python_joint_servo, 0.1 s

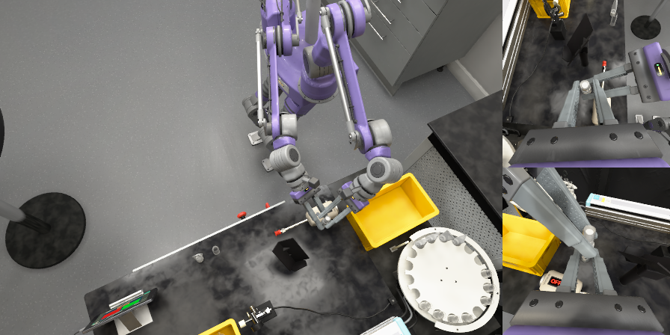R joints -65 70 92 41 44 120, 226 695 139, -18 85 -50, 98 21 0, 21. L joints 77 21 115 44 76 105, 227 695 176, 61 9 -79, 14 -99 0, 24. Torso joints 281. Camera 563 846 1208, -18 -36 -92, -90 43 1
right.servo_j([-1.136, 1.216, 1.604, 0.720, 0.764, 2.100])
right.gripper.move(0.021)
left.servo_j([1.352, 0.365, 2.009, 0.774, 1.326, 1.838])
left.gripper.move(0.024)
torso.move(0.281)

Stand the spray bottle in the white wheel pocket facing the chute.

right.gripper.move(0.015)
left.gripper.move(0.017)
